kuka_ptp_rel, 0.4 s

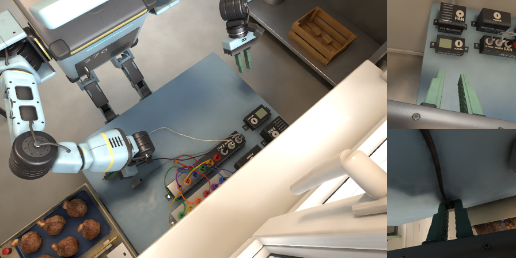R joints 125 22 -128 102 90 -100 2, 430 -262 16, -16 -69 -70, 97 -23 0, 12. L joints 148 80 -111 134 72 -68 52, 474 332 200, 56 -7 -82, -11 -99 1, 23. Torso joints 376. Base. Camera 780 -191 991, -28 27 -92, 64 77 3

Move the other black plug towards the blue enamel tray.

R: PTP_REL {A1 0.05, A2 -0.04, A3 -0.01, A4 0.14, A5 0.04, A6 -0.10, A7 0.12}
R: GRIP(23.8)
L: PTP_REL {A1 0.08, A2 0.15, A3 0.05, A4 0.16, A5 0.02, A6 -0.08, A7 -0.01}
